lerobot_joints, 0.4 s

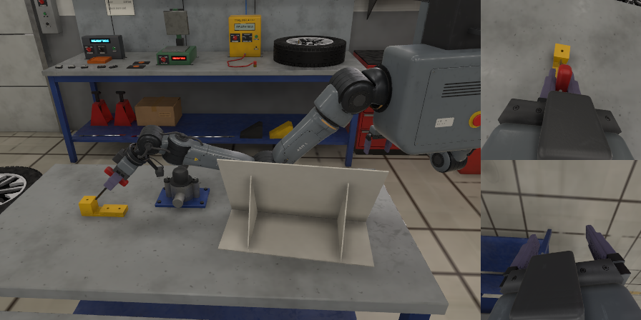R joints 15 -3 -8 91 -3 -100 11, 527 -170 794, 9 1 -100, 0 -100 -1, 94. L joints 11 35 82 79 -2 -71 -9, 153 949 976, 17 68 -71, 97 -25 -1, 22. Torso joints 411. Base. Camera -866 709 1554, 87 -14 -47, -17 -98 -2
{"right_j1.pos": 14.6, "right_j2.pos": -2.6, "right_j3.pos": -7.6, "right_j4.pos": 90.9, "right_j5.pos": -3.0, "right_j6.pos": -100.4, "right_j7.pos": 11.0, "right_grip.pos": 100, "left_j1.pos": 10.8, "left_j2.pos": 35.4, "left_j3.pos": 82.5, "left_j4.pos": 78.8, "left_j5.pos": -2.4, "left_j6.pos": -70.9, "left_j7.pos": -8.7, "left_grip.pos": 23, "t1.pos": 410.9, "forward.pos": 0.0, "left.pos": 0.0, "turn_left.pos": 0.0}

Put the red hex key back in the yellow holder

{"right_j1.pos": 14.7, "right_j2.pos": -2.7, "right_j3.pos": -7.8, "right_j4.pos": 90.7, "right_j5.pos": -3.0, "right_j6.pos": -100.3, "right_j7.pos": 11.1, "right_grip.pos": 100, "left_j1.pos": 11.3, "left_j2.pos": 38.7, "left_j3.pos": 81.7, "left_j4.pos": 72.7, "left_j5.pos": -2.1, "left_j6.pos": -68.1, "left_j7.pos": -8.6, "left_grip.pos": 0, "t1.pos": 411.0, "forward.pos": 0.0, "left.pos": 0.0, "turn_left.pos": 0.0}
